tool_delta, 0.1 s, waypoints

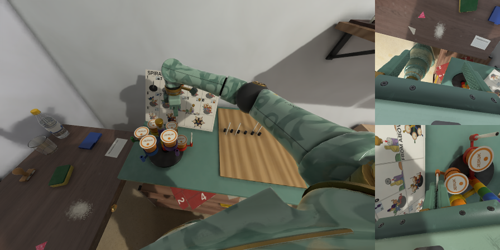R -57 420 454, 0 100 0, 11 0 -99, 5. L -472 231 72, 0 100 0, 11 0 99, 110. Base. Camera 577, 0 75 67, 100 0 0

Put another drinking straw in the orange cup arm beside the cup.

R500501504501500499502 L499500499501500500500 B500500500
